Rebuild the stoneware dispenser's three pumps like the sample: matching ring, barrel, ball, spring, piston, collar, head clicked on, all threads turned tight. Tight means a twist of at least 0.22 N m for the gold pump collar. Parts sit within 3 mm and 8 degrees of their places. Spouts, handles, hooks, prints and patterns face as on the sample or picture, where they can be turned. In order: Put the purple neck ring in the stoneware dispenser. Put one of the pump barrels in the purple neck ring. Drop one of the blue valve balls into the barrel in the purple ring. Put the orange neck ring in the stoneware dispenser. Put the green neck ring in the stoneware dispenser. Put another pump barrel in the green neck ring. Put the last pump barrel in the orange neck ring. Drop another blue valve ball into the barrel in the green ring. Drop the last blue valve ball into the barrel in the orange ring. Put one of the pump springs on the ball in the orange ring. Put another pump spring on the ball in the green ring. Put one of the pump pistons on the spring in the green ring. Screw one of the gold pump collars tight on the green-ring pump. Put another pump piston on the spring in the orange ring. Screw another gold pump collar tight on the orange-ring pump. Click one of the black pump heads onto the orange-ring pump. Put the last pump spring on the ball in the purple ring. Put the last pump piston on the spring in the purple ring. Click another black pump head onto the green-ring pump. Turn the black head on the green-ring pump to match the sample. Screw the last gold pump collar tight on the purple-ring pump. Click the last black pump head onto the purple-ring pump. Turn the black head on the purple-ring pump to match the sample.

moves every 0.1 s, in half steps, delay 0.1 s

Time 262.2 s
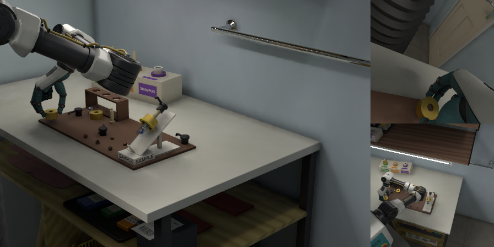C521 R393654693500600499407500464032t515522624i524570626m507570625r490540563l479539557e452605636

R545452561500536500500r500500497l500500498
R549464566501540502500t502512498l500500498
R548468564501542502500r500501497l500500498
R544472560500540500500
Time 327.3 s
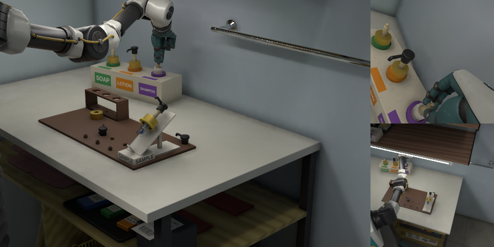C521 R473629754497600506508494599002t514537624i525555626m506552625r490543556l478542551e427595664

R495494496t500494500i500508500m500509500r500500501l500500501
R496492495t500481500i501519499m500522499r500500503l500498504
R498482497t501483500i499519499m500522499r500497505l500499503
R498468497t501489500i499512500m500514500r500498506l501498505
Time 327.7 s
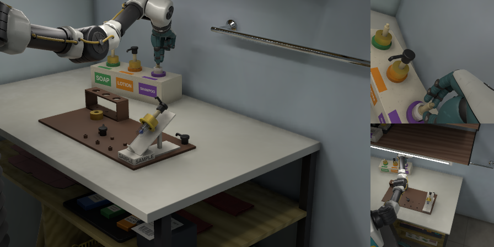C521 R473629754497600506508494599019t514529624i525564626m506562625r490542557l478541552e427595664

R496448495r500499503l500500503
R493436488r500500502l500500503
R487444472500506500500r500499503l500500502
R478466454500514500500
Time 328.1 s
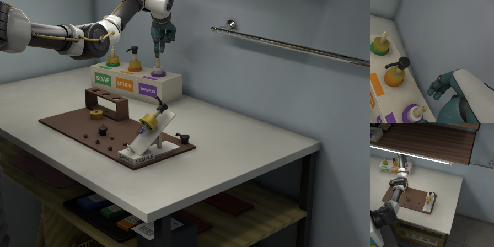C521 R473622754497600506508494599043t515518624i524576625m506576625r490540562l478540556e428593665

R471492437497522500500r500500502
R465508426497526500500r500500502l501500501
R462518421496530501500r500501501
R460524415496536501500
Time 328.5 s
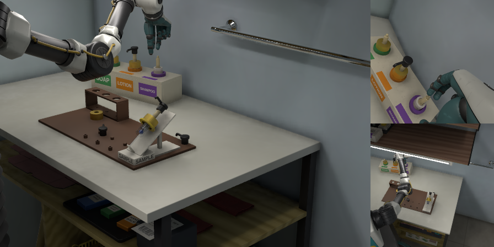C521 R469617745498600506519495598043t515518624i524576625m506576625r490540565l478540558e431607654

R460522415496538501500l500499501
R461522417497540502500
R463520420496540501500
R463522420496540501500
